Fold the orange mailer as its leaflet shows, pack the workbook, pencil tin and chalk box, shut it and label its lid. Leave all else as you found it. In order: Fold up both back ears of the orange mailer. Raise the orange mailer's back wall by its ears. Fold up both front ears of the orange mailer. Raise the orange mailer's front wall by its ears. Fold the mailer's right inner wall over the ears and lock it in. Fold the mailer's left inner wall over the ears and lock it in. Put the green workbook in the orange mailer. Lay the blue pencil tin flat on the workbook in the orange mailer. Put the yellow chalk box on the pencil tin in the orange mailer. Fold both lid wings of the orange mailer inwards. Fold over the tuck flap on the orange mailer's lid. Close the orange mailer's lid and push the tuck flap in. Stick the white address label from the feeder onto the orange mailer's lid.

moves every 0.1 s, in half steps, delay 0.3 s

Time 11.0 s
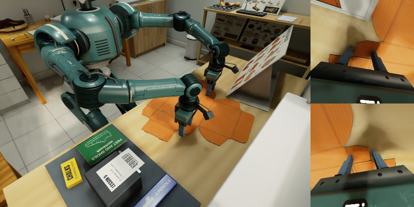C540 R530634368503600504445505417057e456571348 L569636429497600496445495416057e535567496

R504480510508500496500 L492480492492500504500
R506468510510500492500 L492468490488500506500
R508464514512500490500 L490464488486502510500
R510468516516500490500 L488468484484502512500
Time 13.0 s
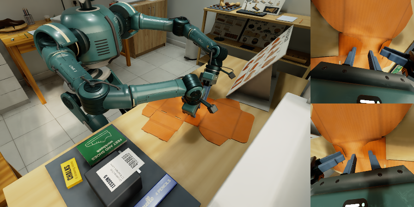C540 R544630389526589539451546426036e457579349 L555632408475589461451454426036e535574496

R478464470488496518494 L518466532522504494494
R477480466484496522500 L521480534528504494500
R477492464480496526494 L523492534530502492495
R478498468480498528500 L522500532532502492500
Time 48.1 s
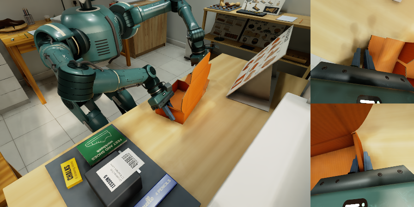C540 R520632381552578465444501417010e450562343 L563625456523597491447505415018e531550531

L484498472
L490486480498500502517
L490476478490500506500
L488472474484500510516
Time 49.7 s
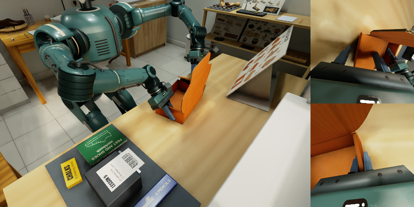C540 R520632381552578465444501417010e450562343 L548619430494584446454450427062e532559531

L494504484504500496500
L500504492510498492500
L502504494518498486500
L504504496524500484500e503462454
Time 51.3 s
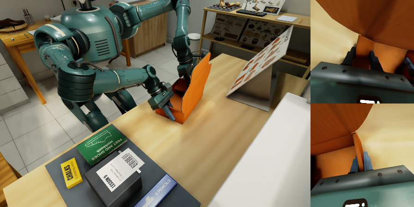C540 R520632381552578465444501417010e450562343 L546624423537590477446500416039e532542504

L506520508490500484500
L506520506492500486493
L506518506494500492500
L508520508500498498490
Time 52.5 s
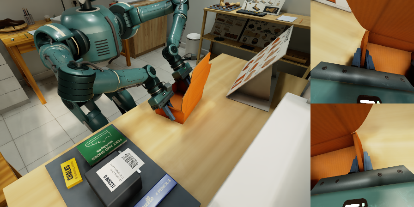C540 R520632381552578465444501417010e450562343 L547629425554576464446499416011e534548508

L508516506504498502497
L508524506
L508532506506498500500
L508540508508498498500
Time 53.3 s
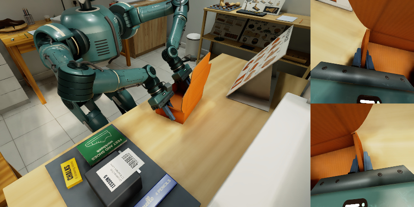C540 R520632381552578465444501417010e450562343 L548632426556575466446502416010e534549505

L508544504
L508544506
hold
hold
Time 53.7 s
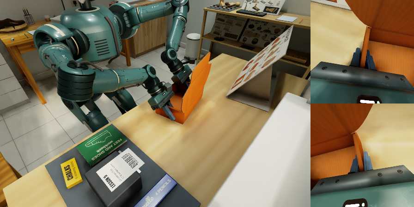C540 R520632381552578465444501417010e450562343 L548633426557577471445510417014e534549502

R502500502496498498516 L508530504496496498495
R500482508496494498500 L508518502490496500500
R498448510 L508516502492496498500
R498420508 L510514502
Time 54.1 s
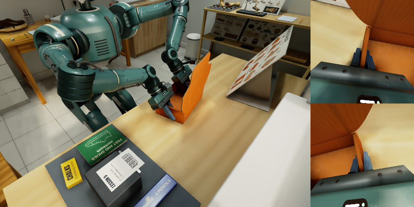C540 R520632381552578465444501417010e450562343 L548633426556578472445510417014e534549502

R502414510
R512416516
R526422522
R536428525
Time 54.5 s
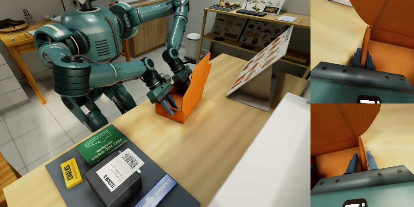C540 R519619383554577466446500416026e448554343 L547633426554579469446504416011e534549505

R548434515
R556442497
R556468481
R554498471
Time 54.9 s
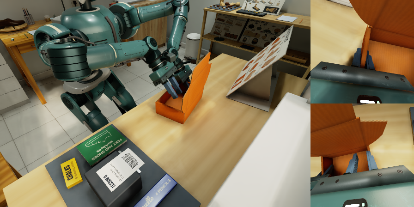C540 R525602388554577466446500416026e451546348 L547633426554578469446504416010e534549504

R552516469
R548522471
R540524475
R532522478
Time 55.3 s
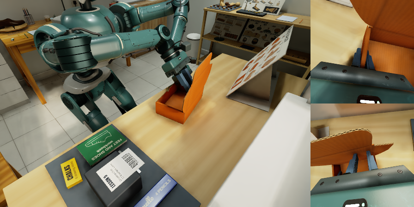C540 R535596384554577466446500416026e453545350 L547633426554578469446504416010e534549504

R520516486
R504508496 L508514502498500494515e502506496
R482490512 L508502502494500498500
R458478521500500500540 L506484502492502502527
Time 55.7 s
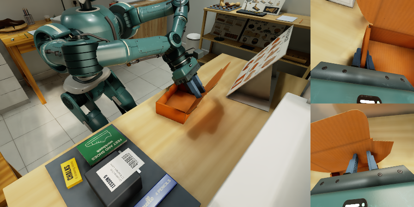C540 R544600379554577466446500416027e456549351 L547633426555578469446504416010e534549504

R430482517500500500540 L500452506502508510500e495482542
R404492503500502500540 L490424512516516520500e487458546
R394498484500502500540 L492420526524520524500e481448546
R396502470500500502540 L499432544526522526500
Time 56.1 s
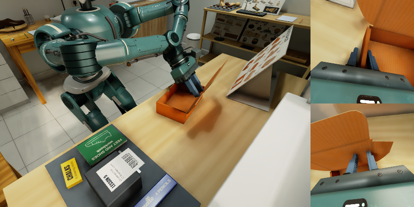C540 R538598381554577466447500415036e452546348 L548631427552579467446501416035e533547509

R399506462504504502540 L509448564528522528500
R403508458508510502540e409508461 L515462578526522528500
R411512459518526504534e416510469 L521474584524520528500
R417516461530542504500e424518475 L523478586526518526500
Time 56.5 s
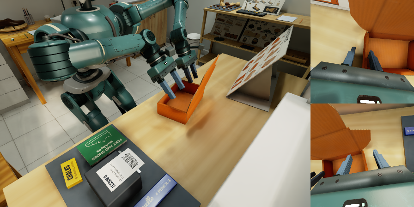C540 R515597377554577466446500416072e435546338 L547615435532592476433504425040e529538520

R421520459536550507500 L525478588526518526500
R421522457536552507500 L523478584524518524500
R423522459536552507500 L513488554516512516500
R423522461536550507500 L504496518
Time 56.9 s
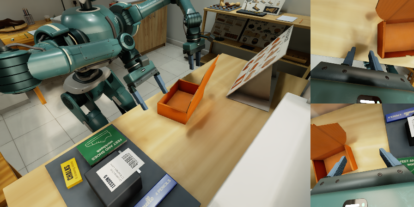C540 R496600368545583468428512431108e417550332 L552609453510599491423502436040e528539531

R423522461536550507500 L500500502
R425522461536552505500
R427520461536552505500
R427520463536550507500
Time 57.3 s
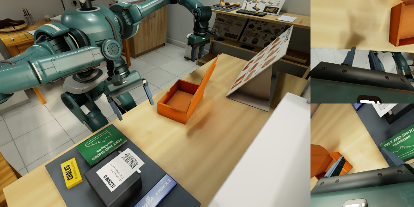C540 R479605359530593478408523469110e397557330 L554606462500600500418500442040e527540532

R427522463536550507500
R427524463536550507500
R431526465534548505500
R433528465534550505500e431534541
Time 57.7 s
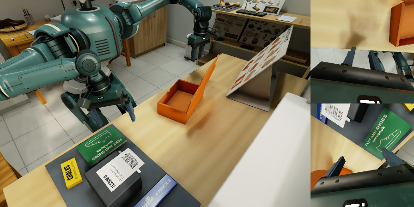C540 R463609351521598495403522513110e377565335 L554606462500600500419500442040e527540532

R433532465536550507500e441534539
R440532469534546507500
R464522481520528504500
R488508494
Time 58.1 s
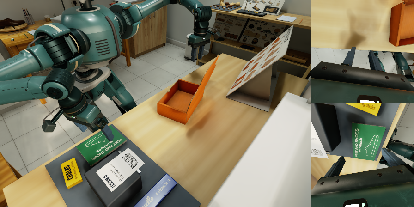C540 R449614344519597512413511548110e364571341 L554606463500600500419500442040e527540532

hold
hold
R500532496500504500500
R498560492500508500500
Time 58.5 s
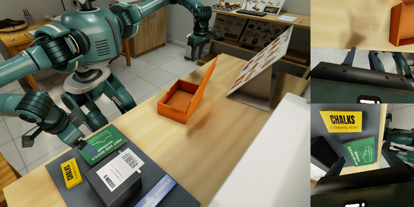C540 R441619339521595523426500567110e357574346 L554606462500600500419500442040e527540532

R498552492500506500500
R498532496
R500522498498502500500
R500520498
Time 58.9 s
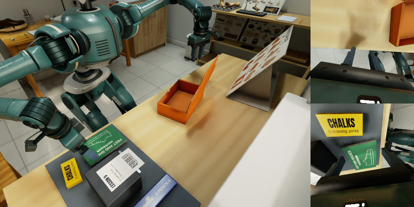C540 R441627338521595523428499570110e357574347 L554606462500600500419500442040e527540532

R498514498
R494512500502502502483
R498504500
hold
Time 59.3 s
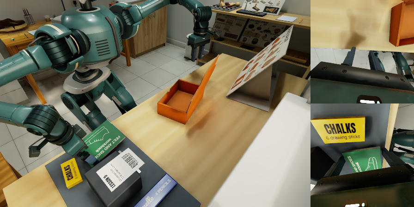C540 R441631338522595521429501570110e357573347 L554606463500600500419500442040e527540532

hold
hold
hold
R500496500
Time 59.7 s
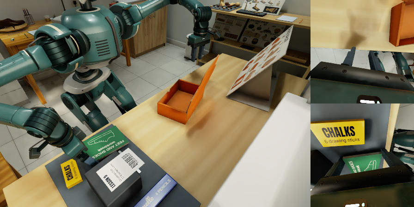C540 R441632338522595522429500571106e356573347 L554606462500600500419500442040e527540532

R500478500
R502456500
R506426502e506504496
R516406506e518500486
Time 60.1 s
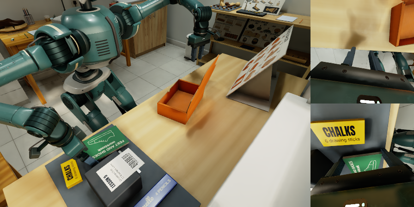C540 R441630338522595521429500571106e356573347 L554606462500600500419500442040e527540532

R540412517498496504500e543484467
R566432527494492506500e569470451
R583458535492492506500
R591480539492492506500
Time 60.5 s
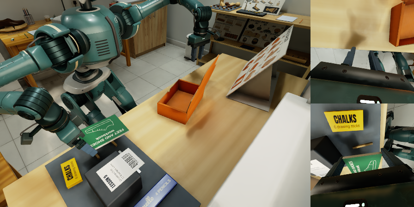C540 R445612339521596521429500570106e361572343 L554606462500600500419500442040e527540532

R597490542492490506500
R599492540492490506500
R597492540490490506500e616456480
R597492540490490506500e622456492
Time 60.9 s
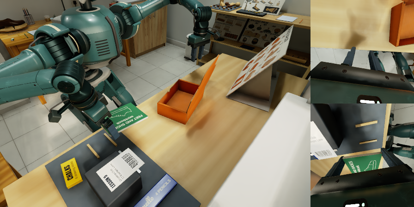C540 R464606348514598516424500565106e383563333 L554606462500600500419500442040e527540532

R597492542490492506500e622460504
R595492543492492506500e618468514
R593494549492490506500e616472524
R587496555492490506500e611476534
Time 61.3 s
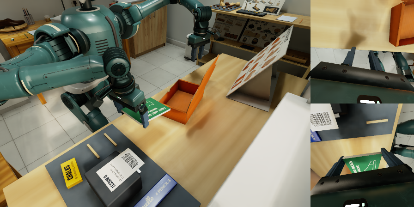C540 R486604357507599509420500559106e410554330 L554606462500600500419500442040e527540532

R579500567494494504500e601482540
R571504575496496500500
R567506585496496500500
R561506587
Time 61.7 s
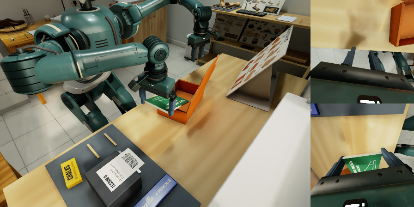C540 R503603367502600504416499555106e430549335 L554606462500600500419500442040e527540532

R559508589498498502500
R555508583498496502500
R533504553
hold
